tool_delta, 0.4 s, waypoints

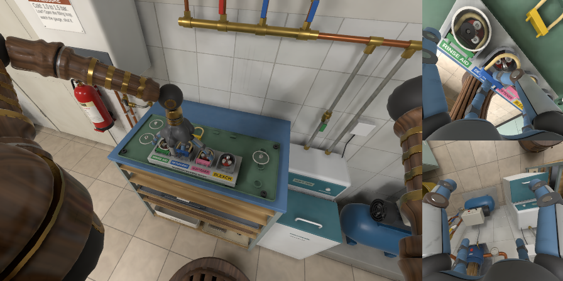R 820 449 153, 0 100 0, -25 0 97, 195, tips 0 -110 179, 109 0 179, 0 109 179, -109 0 179. L -131 614 479, 0 100 0, 31 0 95, 8, tips 0 14 178, 133 0 166, 0 -14 178, -135 0 164. Base. Camera 709, 0 75 66, 100 0 0

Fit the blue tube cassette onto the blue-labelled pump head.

R500500500m500500500 L500498509487486501492t500481488i501500500m500527481r499500500 B500501500
